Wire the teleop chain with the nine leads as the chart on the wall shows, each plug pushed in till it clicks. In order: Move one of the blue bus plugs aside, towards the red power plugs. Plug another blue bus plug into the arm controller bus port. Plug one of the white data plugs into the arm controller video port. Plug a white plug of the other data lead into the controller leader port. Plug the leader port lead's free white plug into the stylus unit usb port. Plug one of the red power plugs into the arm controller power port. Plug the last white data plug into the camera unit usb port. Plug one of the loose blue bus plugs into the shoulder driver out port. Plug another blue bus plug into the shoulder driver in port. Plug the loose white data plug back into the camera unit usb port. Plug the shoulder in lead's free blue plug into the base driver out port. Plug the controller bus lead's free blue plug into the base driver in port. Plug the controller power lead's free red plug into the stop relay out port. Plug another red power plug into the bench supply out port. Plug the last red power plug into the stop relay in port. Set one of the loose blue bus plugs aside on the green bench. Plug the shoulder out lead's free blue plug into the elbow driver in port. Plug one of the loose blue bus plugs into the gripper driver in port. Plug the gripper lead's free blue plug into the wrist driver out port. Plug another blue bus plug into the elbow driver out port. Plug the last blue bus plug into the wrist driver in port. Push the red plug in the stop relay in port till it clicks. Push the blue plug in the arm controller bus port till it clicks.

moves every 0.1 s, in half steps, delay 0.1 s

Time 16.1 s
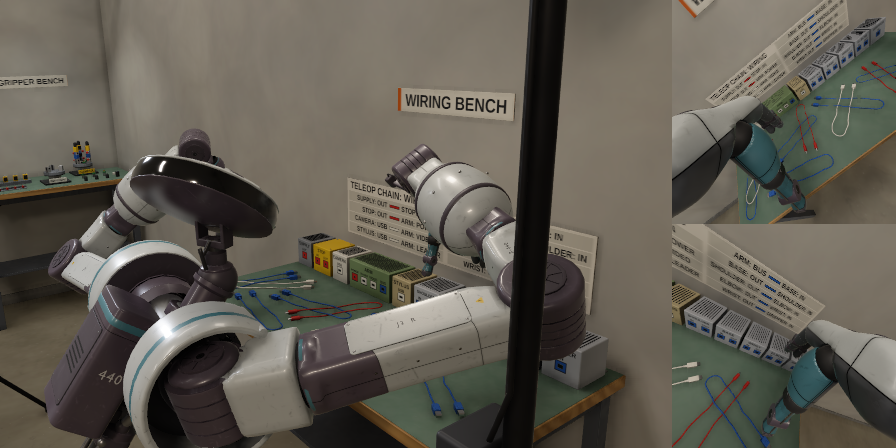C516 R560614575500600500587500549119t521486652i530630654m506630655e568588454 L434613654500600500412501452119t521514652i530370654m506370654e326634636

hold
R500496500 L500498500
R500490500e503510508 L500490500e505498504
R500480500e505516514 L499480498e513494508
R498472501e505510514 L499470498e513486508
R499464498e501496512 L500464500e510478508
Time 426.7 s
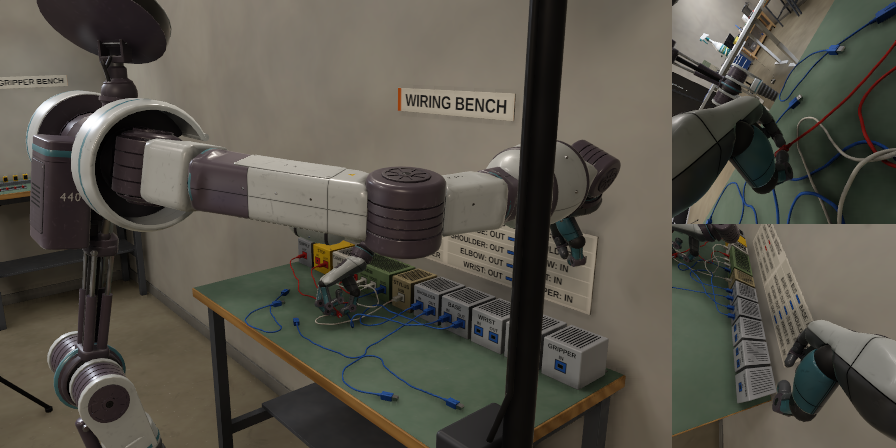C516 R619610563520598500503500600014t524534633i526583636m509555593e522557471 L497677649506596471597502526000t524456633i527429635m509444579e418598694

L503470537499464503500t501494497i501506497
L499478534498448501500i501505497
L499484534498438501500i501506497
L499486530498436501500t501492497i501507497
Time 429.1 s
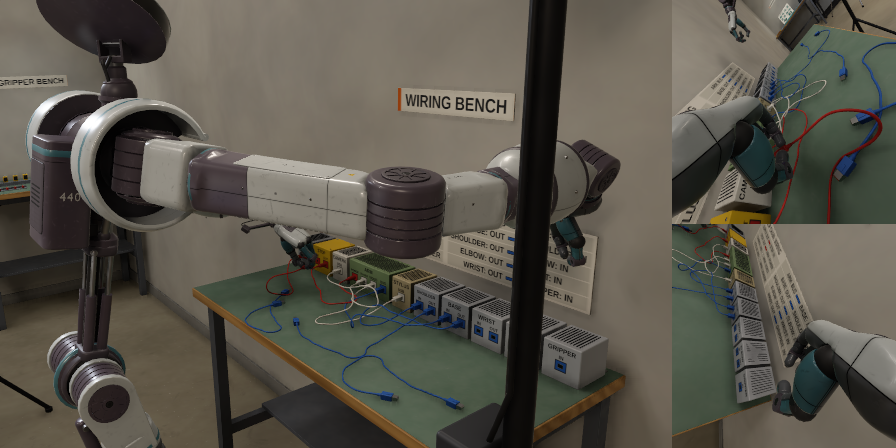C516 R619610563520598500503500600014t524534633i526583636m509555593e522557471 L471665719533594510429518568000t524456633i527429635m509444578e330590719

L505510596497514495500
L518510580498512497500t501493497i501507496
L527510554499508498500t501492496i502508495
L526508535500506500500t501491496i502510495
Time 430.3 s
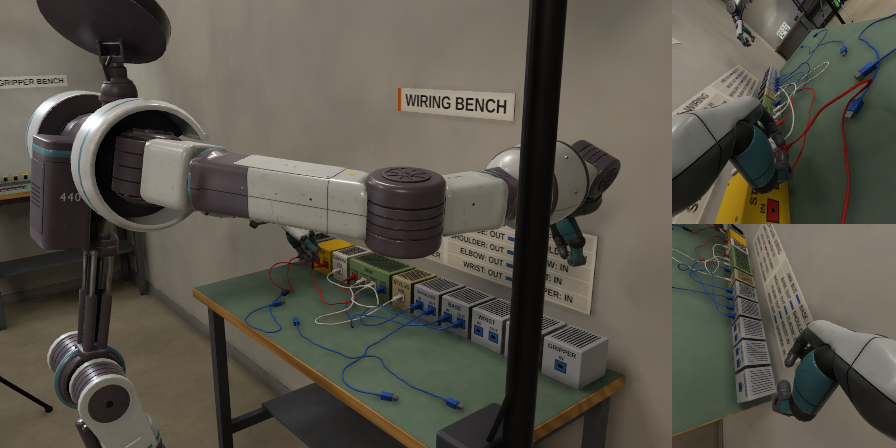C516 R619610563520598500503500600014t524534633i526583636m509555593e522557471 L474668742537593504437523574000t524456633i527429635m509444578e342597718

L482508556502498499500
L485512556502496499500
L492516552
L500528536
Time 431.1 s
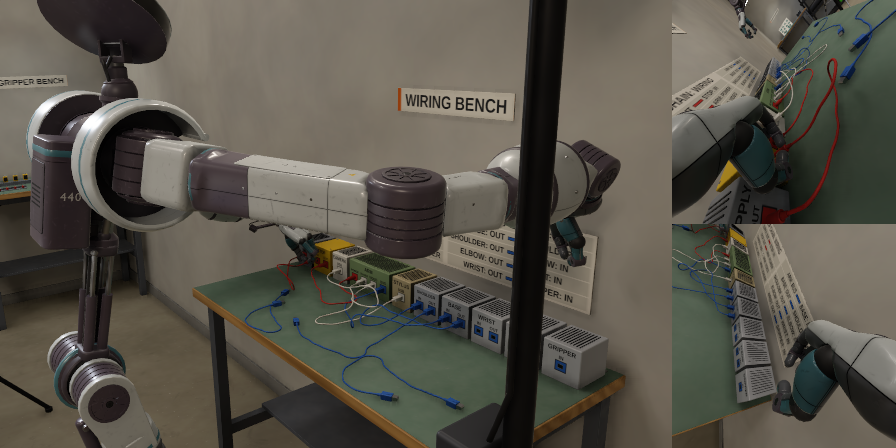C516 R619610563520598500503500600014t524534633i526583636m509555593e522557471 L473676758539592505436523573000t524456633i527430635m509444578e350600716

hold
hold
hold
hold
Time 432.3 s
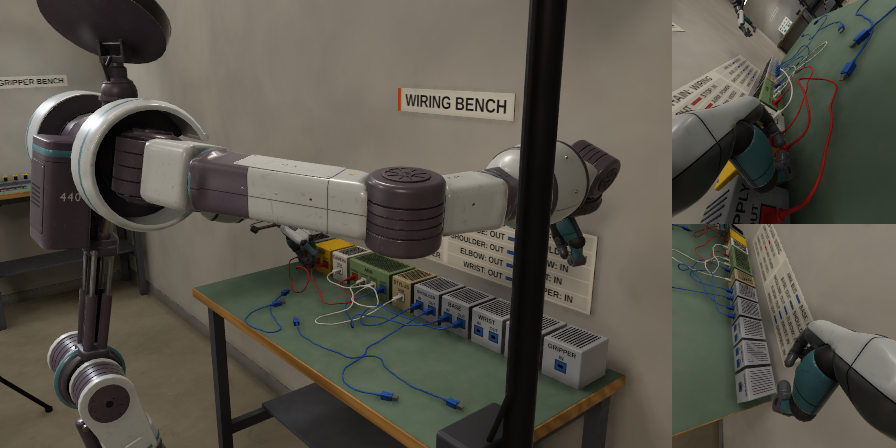C516 R619610563520598500503500600014t524534633i526583636m509555593e522557471 L473677758538592505436523573000t524456633i527429635m509444578e351601716

hold
hold
hold
hold
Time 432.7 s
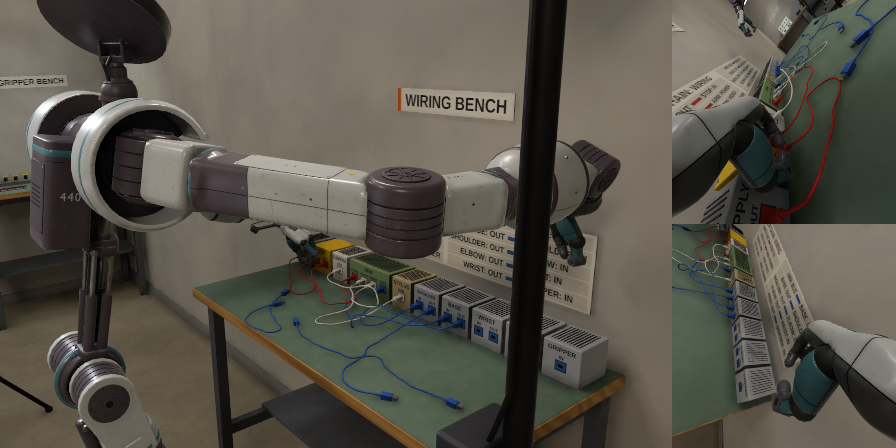C516 R619610563520598500503500600014t524534633i526583636m509555593e522557471 L473677758538592505436523573000t524456633i527429635m509444578e351601716

hold
Li502508495
L502500503t501490496i502510494
L503502505
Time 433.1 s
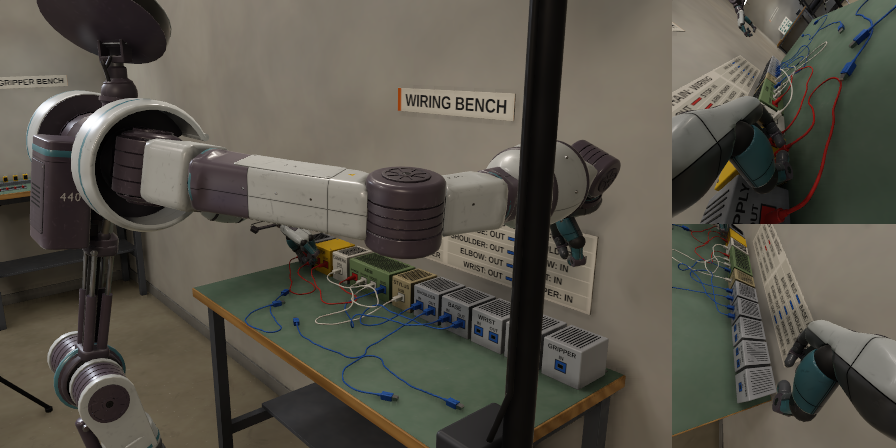C516 R619610563520598500503500600014t524534633i526583636m509555593e522557471 L473677758538592505436523573000t524456633i527430635m509444578e351601716

L504502507t502490496i502511494
L506502506
L509500506
L508500504
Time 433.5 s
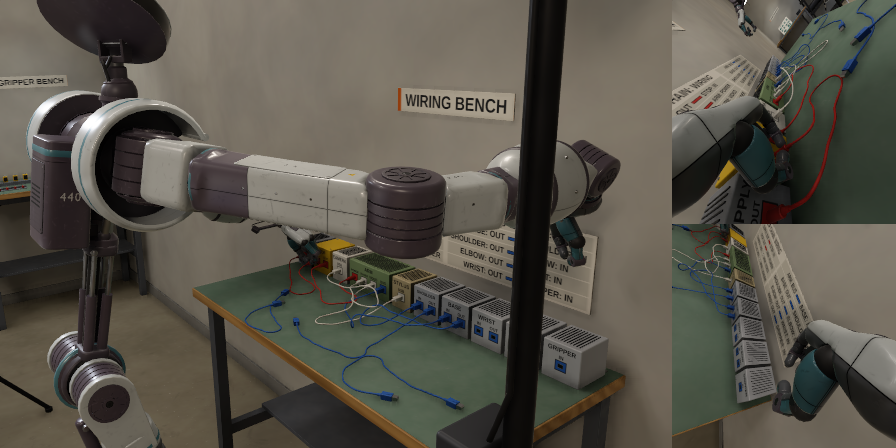C516 R619610563520598500503500600014t524534633i526583636m509555593e522557471 L474677759538592505436523573000t525456633i527430635m509444578e353601716

L505498504
L501498502
Lt501489496
Lt501487494i503513492
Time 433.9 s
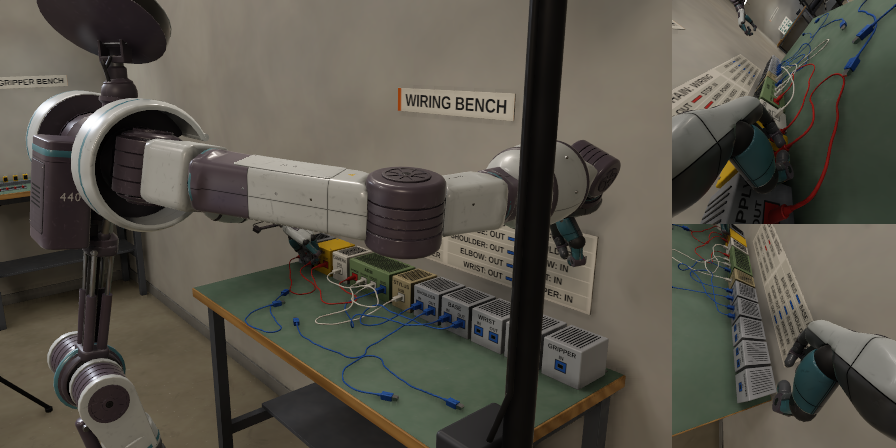C516 R619610563520598500503500600014t524534633i526583636m509555593e522557471 L475677760538592505436523573000t525456634i527430635m509444578e355601716

Lt502484492i504516490
Li503516490
Lt501488495i502513493
L503498505502502499500t501487494i503514492
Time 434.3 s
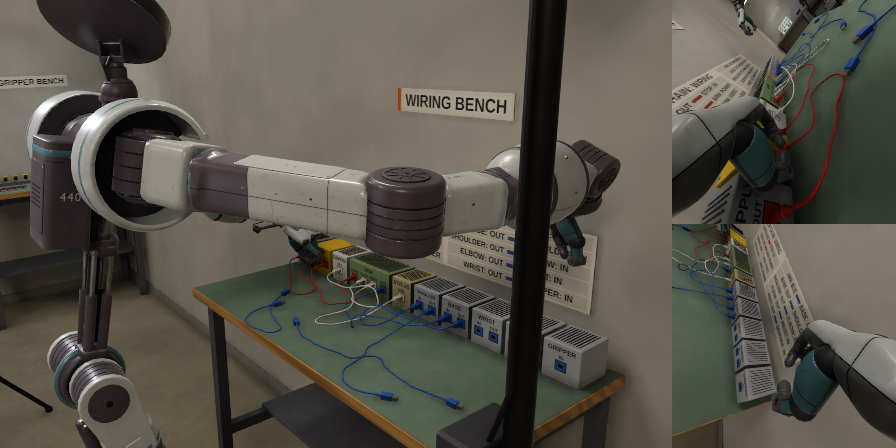C516 R619610563520598500503500600014t524534633i526583636m509555593e522557471 L475677760538592505436523573000t525456634i527430635m509444578e355601716

L506500506505506497500t502484492i504516490
L510498508512508489500t502482491i504518489
L510496508518506483500t502480489i505520487
L510494510519506478500t501478488i505521485
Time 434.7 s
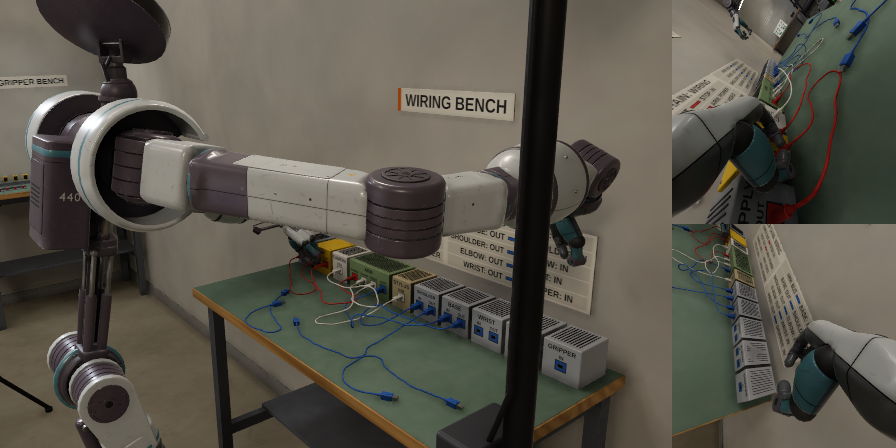C516 R619610563520598500503500600014t524534633i526583636m509555593e522557471 L476677760543590508440521577000t527455634i527430635m509444578e355601716

L509494513520506477500
L511492512519508475500i505522485
L510490515518506476500t499478486i505521487
L514492517514506481500
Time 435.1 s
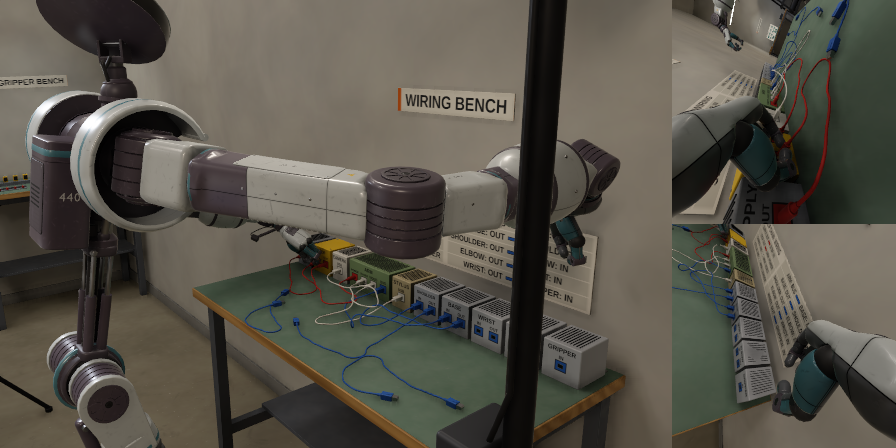C516 R619609563520598500503499600014t524534633i526583636m509555593e522557471 L477677760556581517447519583000t531455634i527430635m509444578e349605714

L516490520509504489500
L519492521
L521492520
L521494520
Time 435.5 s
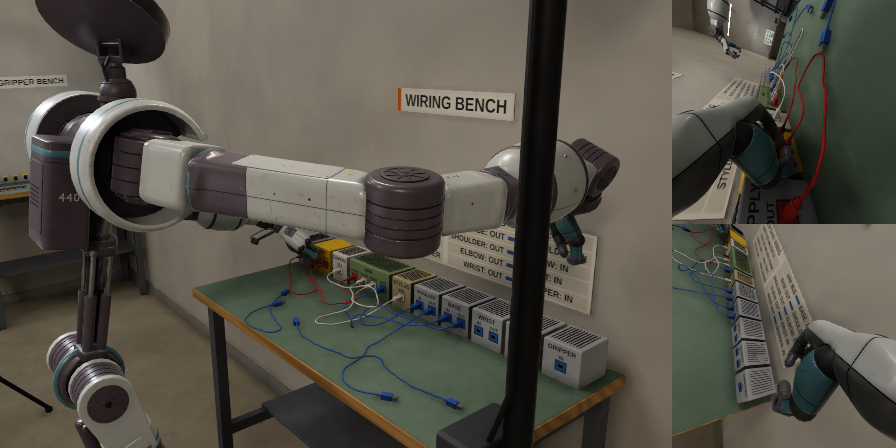C516 R619609563520598500503499600014t524534633i526583636m509555593e522557471 L478676761562576520451518585000t535453633i527429635m509444578e348607713

hold
hold
hold
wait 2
L515494519500502500500
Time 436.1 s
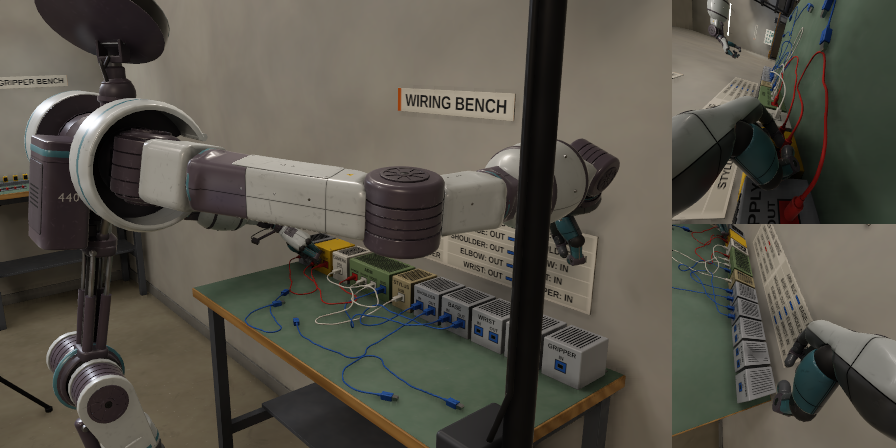C516 R619609563520598500503499600014t524534633i526583636m509555593e522557471 L478676762562576520451518585000t536453633i527430635m509444578e349607713

L516492520500508500500
L516490520499510498500
L516490520501510497500
L515490519502508499500
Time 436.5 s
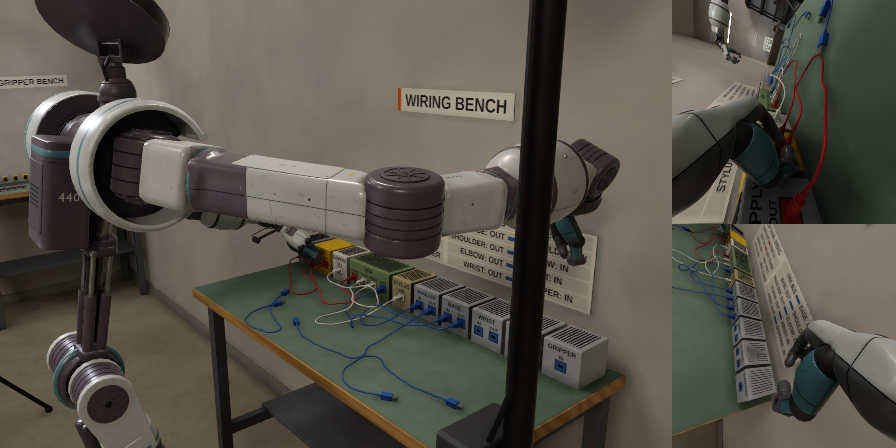C516 R619609563520598500503499600014t524534633i526583636m509555593e522557471 L478676762563576516455519587000t536453632i527429635m509444578e352607713

L515490519
hold
hold
hold
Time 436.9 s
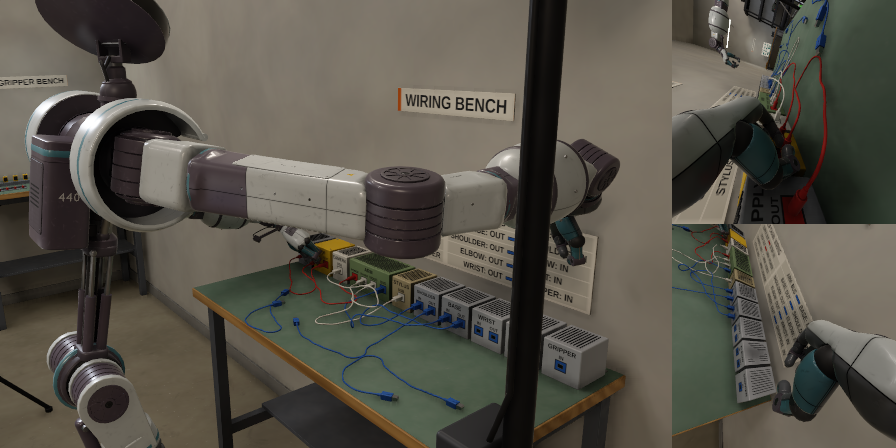C516 R619609563520598500503499600014t524534633i526583636m509555593e522557471 L479676762563576514458518589000t537452632i527429635m509444578e354606713

hold
L513492520500506500500
L512492521500514500500
L512492521502518499500
L512494518502518499500
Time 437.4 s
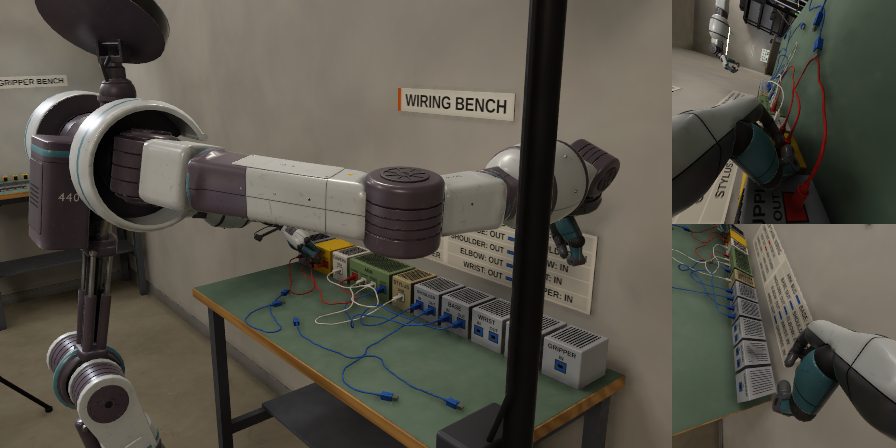C516 R619609563520598500503500600014t524534633i526583636m509555593e522557471 L479676762564576510464519591000t537452633i527429635m509444578e357606713

R502502503 L502504503500498500500
R502500503
L504502502498498501500
hold
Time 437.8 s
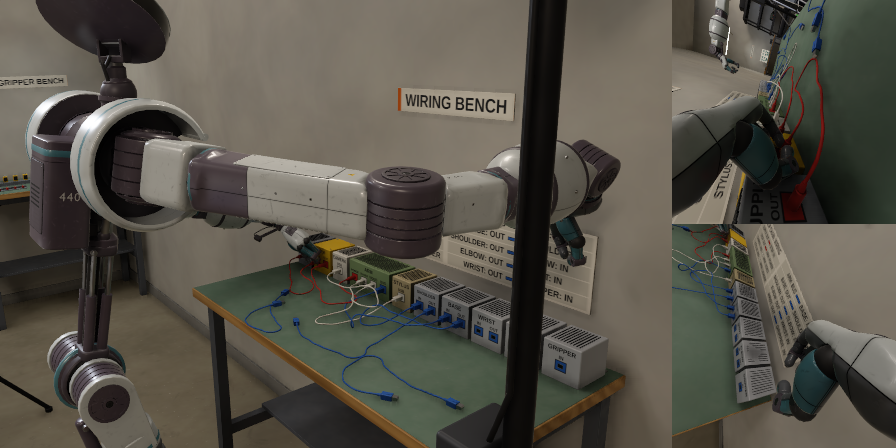C516 R619610563520598500503500600014t524534633i526583636m509555593e522557471 L478676762564576511462518591000t535452633i527429636m509444578e357606713

hold
hold
L502498503t494482487i505520487
L500498500t494484489i504519489
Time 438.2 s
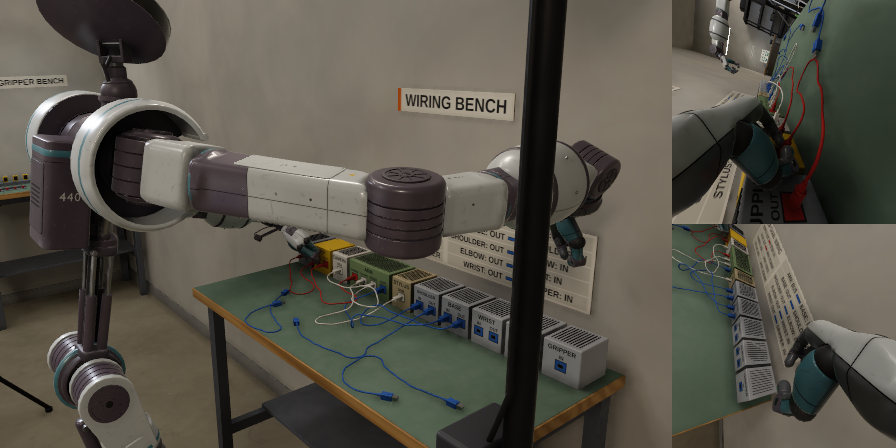C516 R619610563520598500503500600014t524534633i526583636m509555593e522557471 L478676762563577510463519591000t535453633i527429636m509444578e357606713

L496498498t494485490i504517490
L496498498t493486491i503516491
L496498498t494486491i503515491
Li502514492
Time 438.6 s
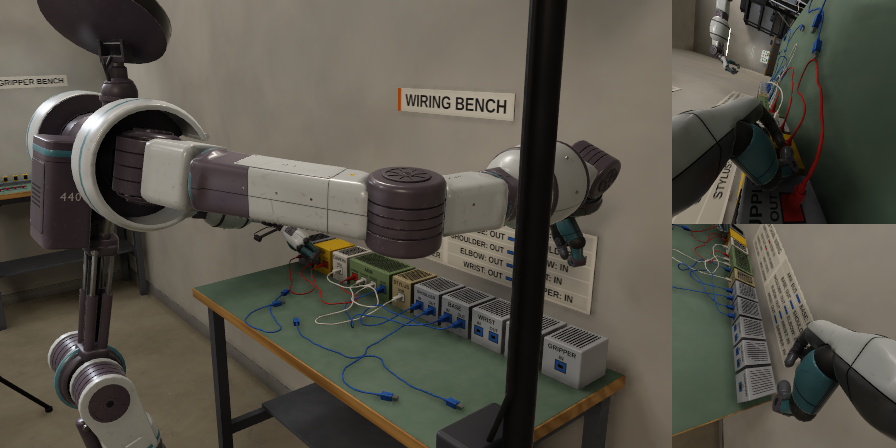C516 R619610563520598500503500600014t524534633i526583636m509555593e522557471 L478677762563577510463519591000t534454634i530429636m509444578e357606713

Lt495486491
Li503513493
Lt497489494i502510495
Lt499496498i501504498
Lt500501500i499500500
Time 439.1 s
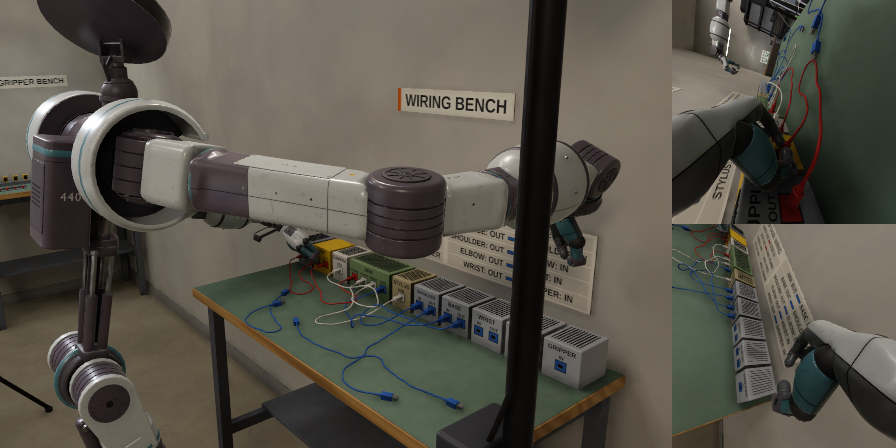C516 R619610564520598500503500600014t524534633i526583636m509555593e522557471 L478677762563577510463519591000t532454634i527429636m509444578e356606713

Li500499500
Lt500501500
L500498500i500499499
Lt500503499i500497499
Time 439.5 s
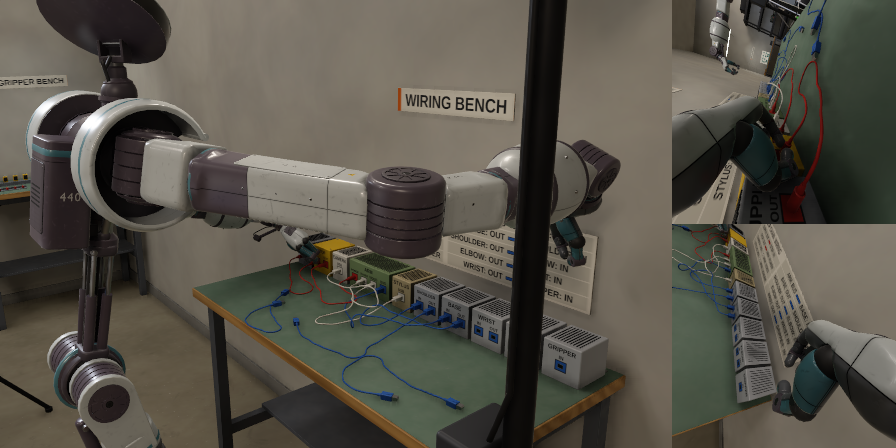C516 R619610563520598500503500600014t524534633i526583636m509555593e522557471 L478676762564577510463519591000t532456634i527428636m509444578e356606713

Lt497507499i499493499m500501504
Lt494512501i499491500m500502509
Lt491512500i499493500m500501510
Lt490511500m500501509
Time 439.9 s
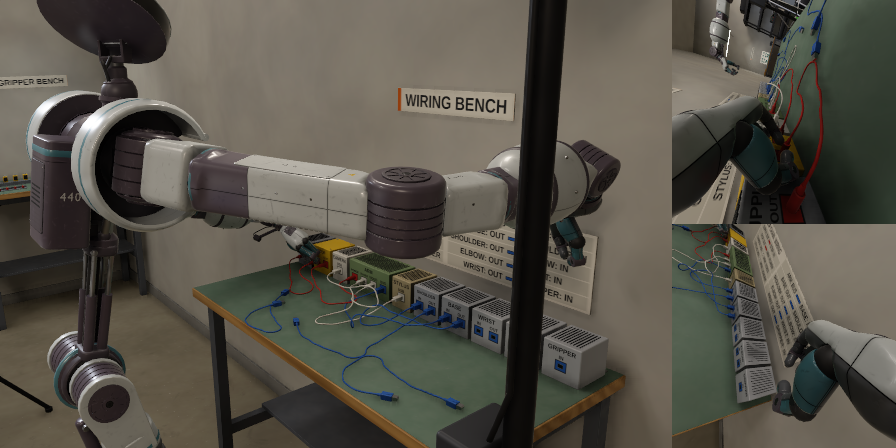C516 R619610563520598500503500600014t524534633i526583636m509555593e522557471 L477676761564577510463519591008t531461633i526421635m509445582e356606713

Lt490509499m500500506
Lt491507500
Lt490506501
L503496508
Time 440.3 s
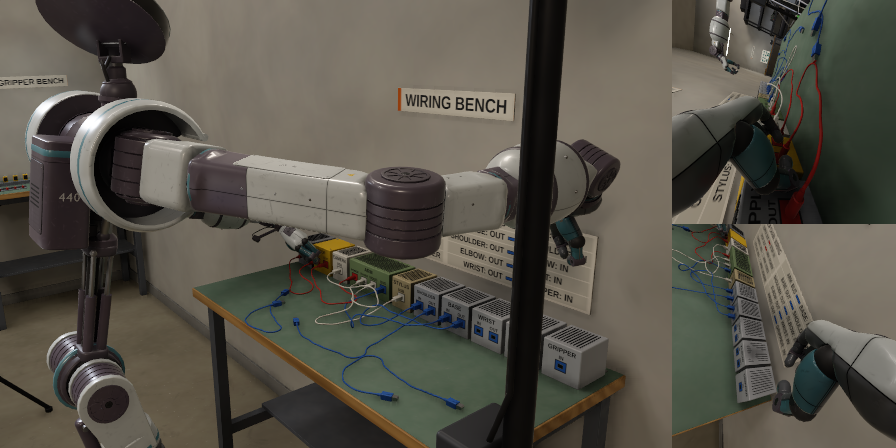C516 R619609563520598500503500600014t524534633i526583636m509555593e522557471 L477676760563577510462519591015t528467631i526417635m509446592e354606713

L494486502t489505501m500500501
L483476492t489505500
L472466480t491503499
L465464473t495500499
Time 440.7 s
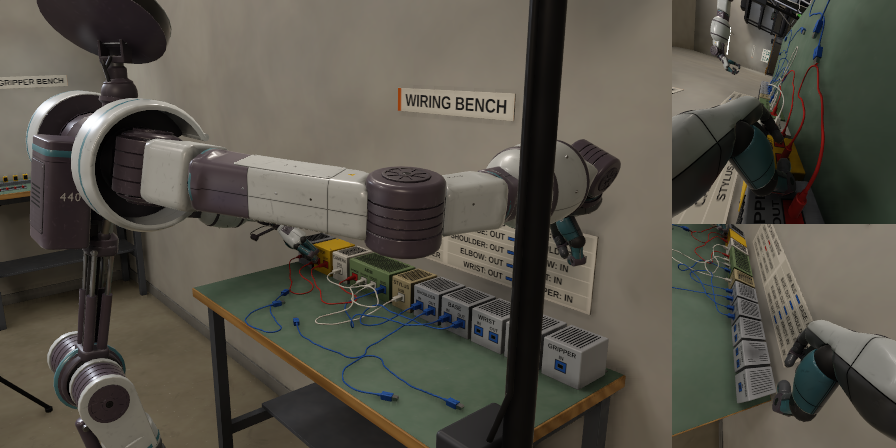C516 R619609564520598500503500600014t524534633i526583636m509555593e522557471 L475674760564576511462519591019t521471633i526417635m509446593e350605714

L469468475t504496501
L476476482t507495501
L489488491t507496501
L496496498
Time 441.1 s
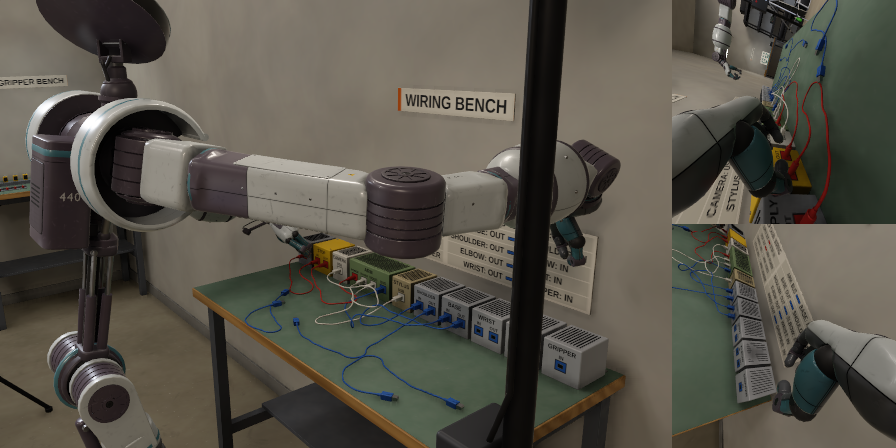C516 R619610563520598500503500600014t524534633i526583636m509555593e522557471 L469668755564577511463518591016t520468633i526417635m509446593e340602715

hold
hold
hold
hold
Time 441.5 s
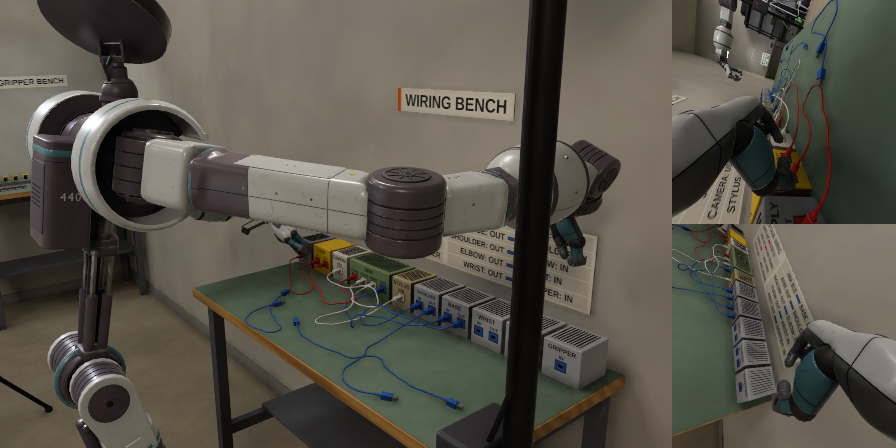C516 R619610564520598500503500600014t524534633i526583636m509555593e522557471 L469668755564577510463519591014t524467633i526417635m509446593e339602715

L500498500
hold
hold
Le501490504
Le501474512
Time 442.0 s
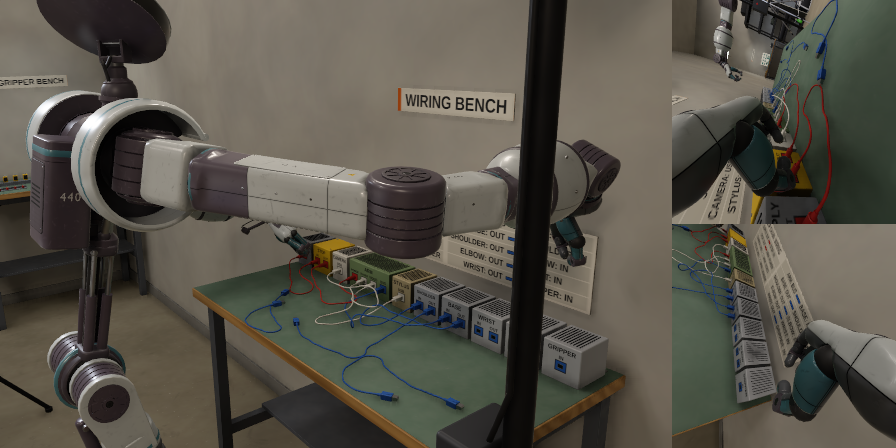C516 R619610563520598500503500600014t524534633i526583636m509555593e522557471 L469667755564576510463519591014t524466633i526417635m509446593e339601715

Le500462517
Le502460518
Le502460518
Le504460517
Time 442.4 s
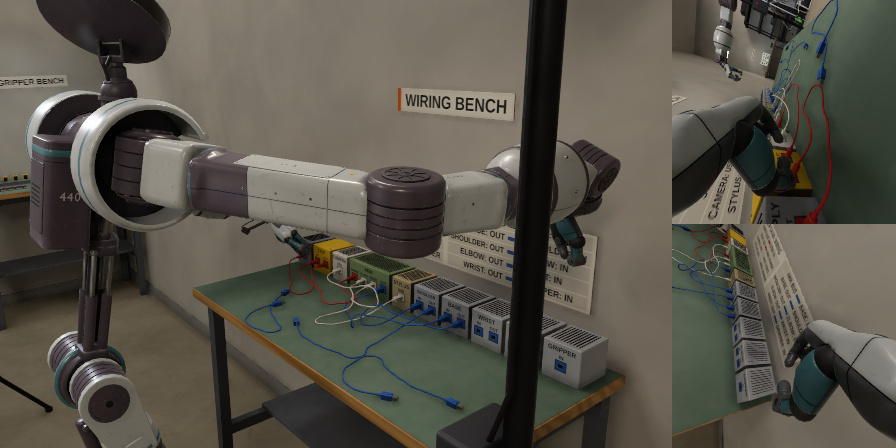C516 R619610563520598500503500600014t524534633i526583636m509555593e522557471 L469668755564576510463518591014t524466633i526417635m509446593e339595718

Le507462514
Le507462514
Le509462513
Le511464512
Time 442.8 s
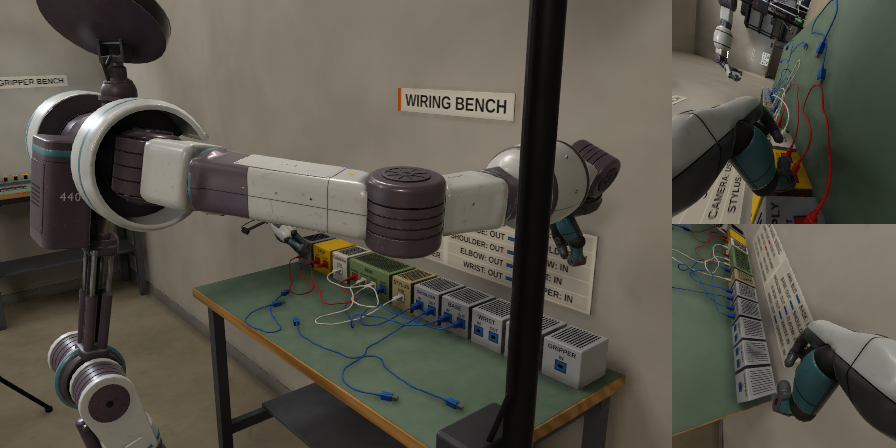C516 R619609563520598500503500600014t524534633i526583636m509555593e522557471 L469667755564576510463519591014t524466633i526417635m509446593e340587721

Le511464512
Le512464511
Le514466510
Le514464510
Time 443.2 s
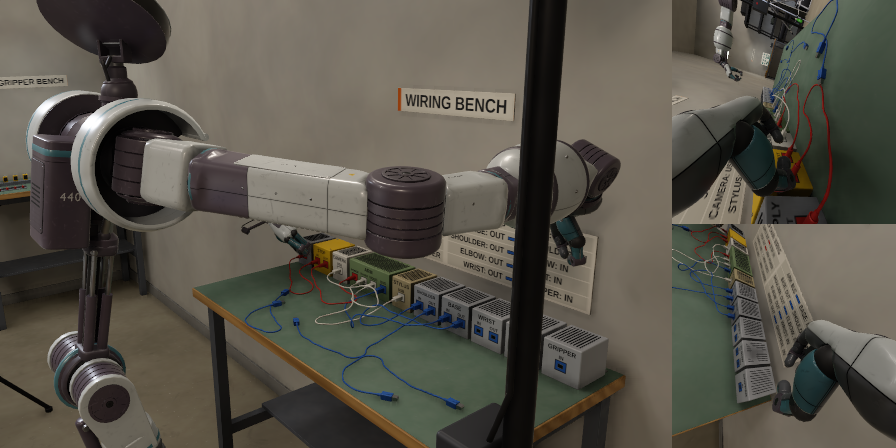C516 R619610563520598500503500600014t524534633i526583636m509555593e522557471 L469667755564576510464519591014t524466633i526417635m509446593e342580723

L498500501e516466509
Le512478507
hold
hold
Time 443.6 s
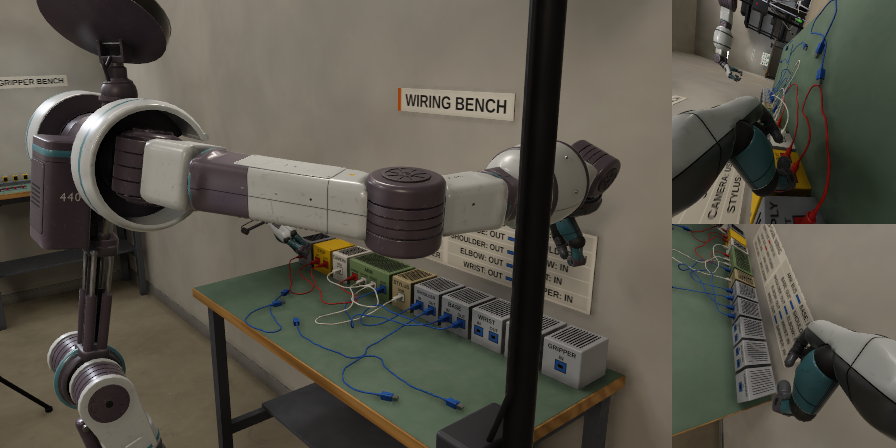C516 R619610563520598500503500600014t524534633i526583636m509555593e522557471 L469667755564576510464519591014t524466633i526417635m509446593e345574725

hold
hold
Lt501500501i500499501
Lt501505507i498492510
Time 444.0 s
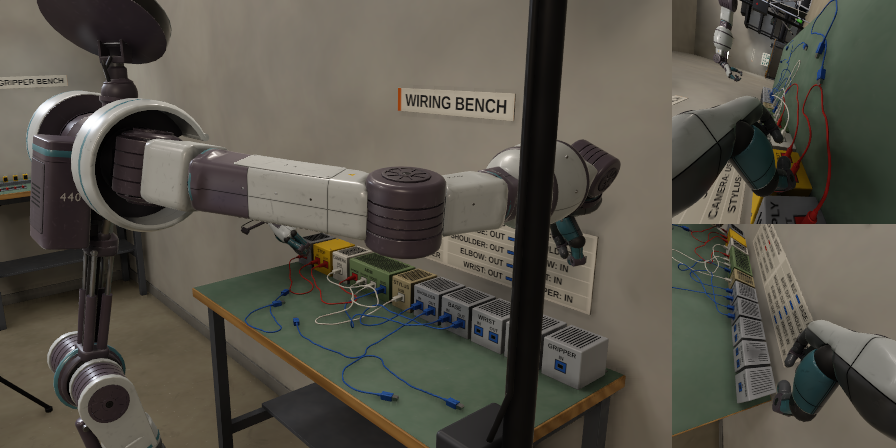C516 R619609563520598500503500600014t524534633i526583636m509555593e522557471 L469667755564576510464519591014t524466633i526417635m509446593e345574725

Lt500521518i496475518
Lt501532519i497466516
Lt498538510i498466506
Li500482500
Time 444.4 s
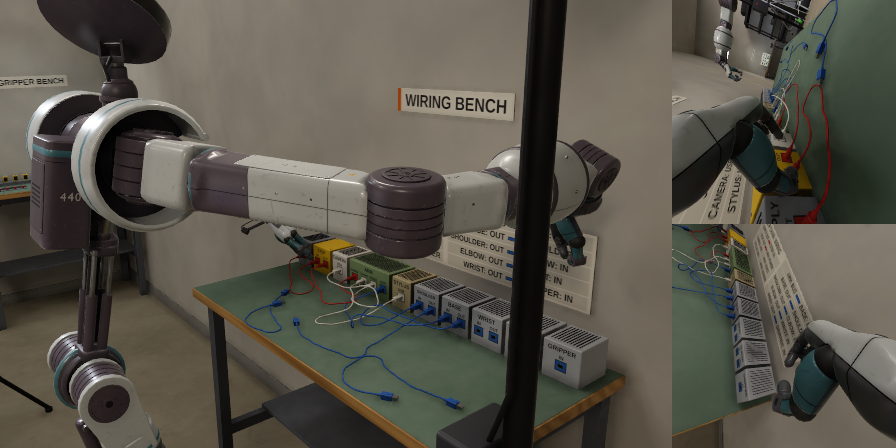C516 R619610563520598500503500600014t524534633i526583636m509555593e522557471 L469667755564576510464519591047t525486651i522392654m509446593e345574725

Lt497513499i500491498
Lt498506499
hold
hold
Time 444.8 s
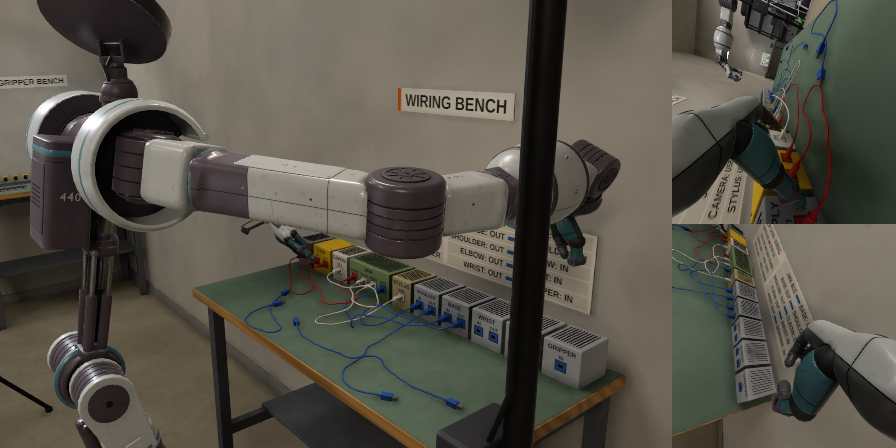C516 R619610563520598500503500600014t524534633i526583636m509555593e522557471 L469667755564576510464519591084t521513652i521371653m509446593e345574725

hold
L494494494t500493501i500510502
L488488489t500489501i500513502
L482484488t500487501i500514501
L482482488t500489500i500511500
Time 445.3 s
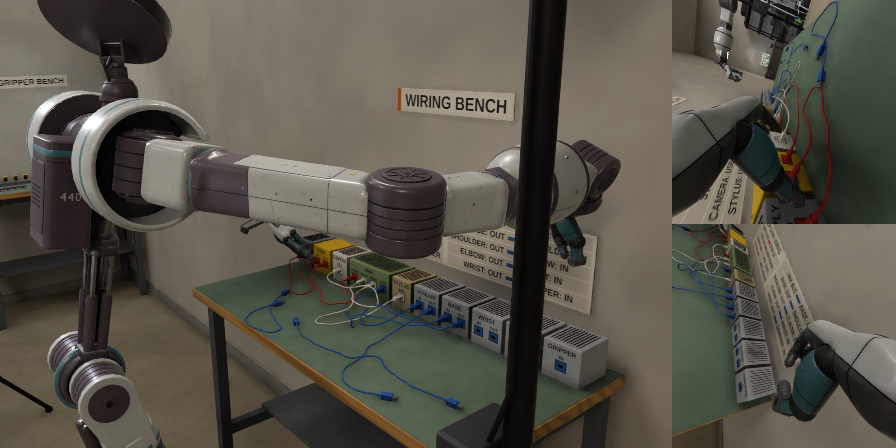C516 R619610564520598500503500600014t524534633i526583636m509555593e522557471 L468666754564576510464518591073t521507653i521380655m509446593e343573725

L480482485t500490500i500510500
L480482482t500490500i500510500
L478482479500500500500t500489500i500511500
L480480477t500489500i500511500
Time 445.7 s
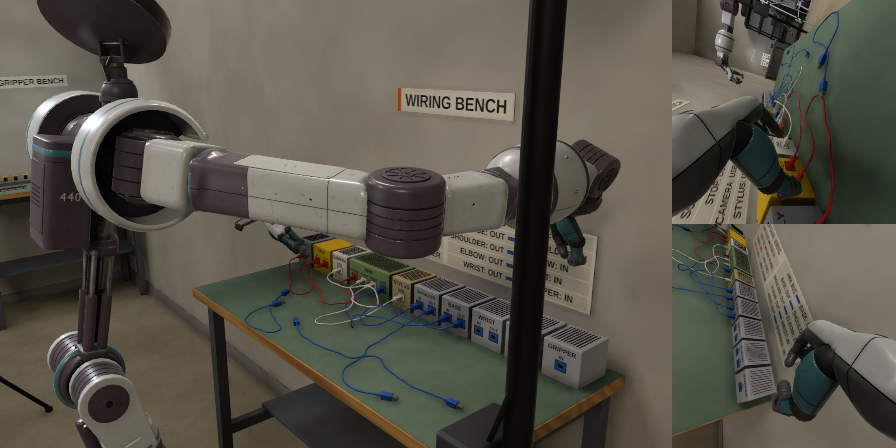C516 R619610563520598500503500600014t524534633i526583636m509555593e522557471 L464663751564576510463518591053t521493653i521394655m509446593e336570725

L481482469500498500500t500490500i500511500
L484486462503498501500t500490500i501511500
L485490457504498499500t500490500i501511500
L484490455t500491500i501505500
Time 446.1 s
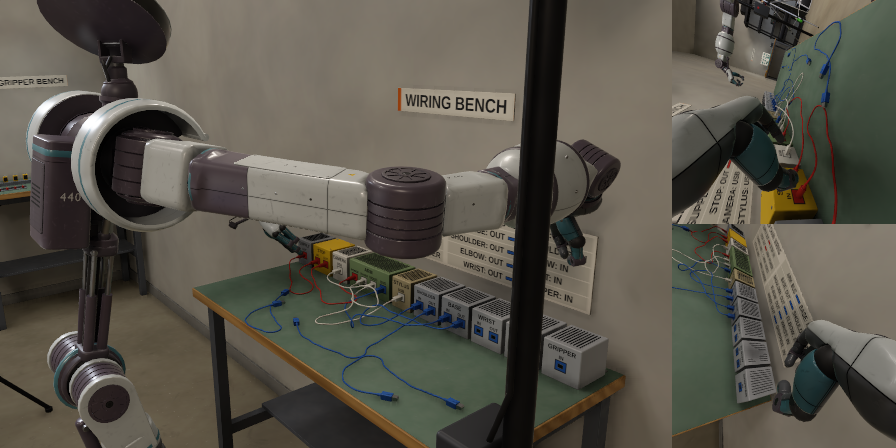C516 R619610563520598500503500600014t524534633i526583636m509555593e522557471 L460659745563576512462517591033t521480653i522408655m509446593e329567725

L484492448503498501500t500490500i501505500
L486494440504498499500t500501500i500502500
L487496434506496498500t500498499i500507499m500500498
L486498432506496498500t500499500i500502500m499500500
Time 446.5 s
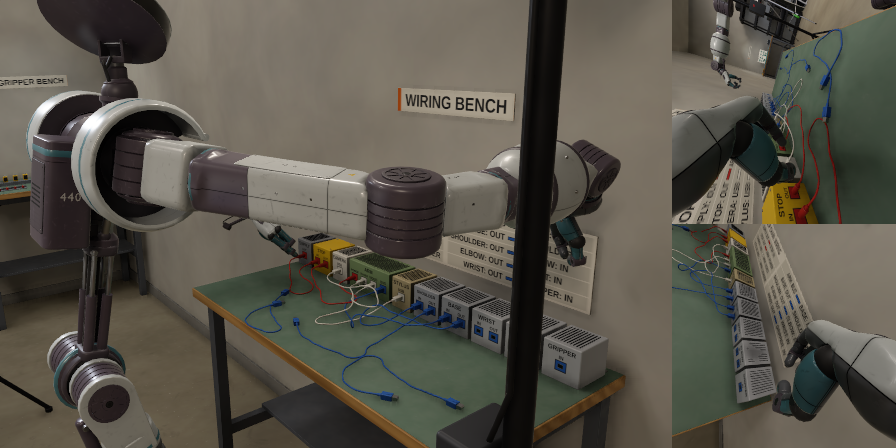C516 R619610563520598500503500600014t524534633i526583636m509555593e522557471 L457657734563576516461514591019t521470653i523415655m509446593e321564723

L486498432506496498500t500495500
L486502432504498499500m500500501
L486506432504496499500t500498500i500502500e482488495
L488506433506496498500t500495499i500506499m500500498
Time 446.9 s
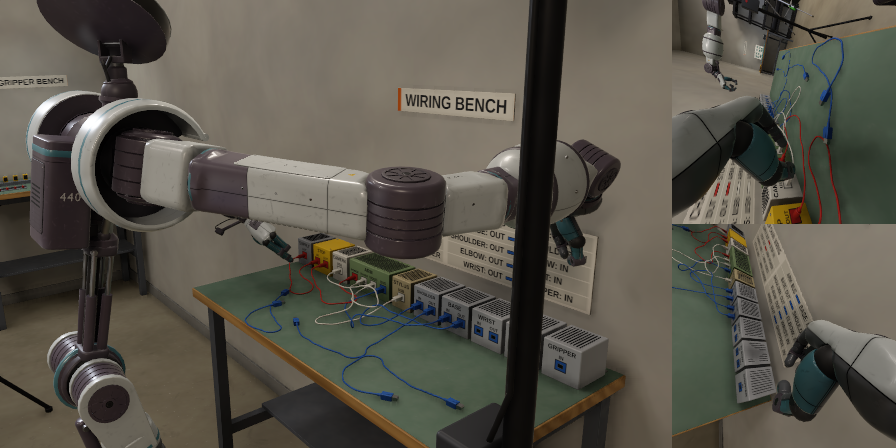C516 R619610563520598500503500600014t524534633i526583636m509555593e522557471 L454657721563574521458510590016t521468653i523418655m508446593e315562722

L488506433506496498500t500499500i500501500m500499500
L487512434504498499500i500498500
L486510437504498499500
L486510440504496499500m500500501
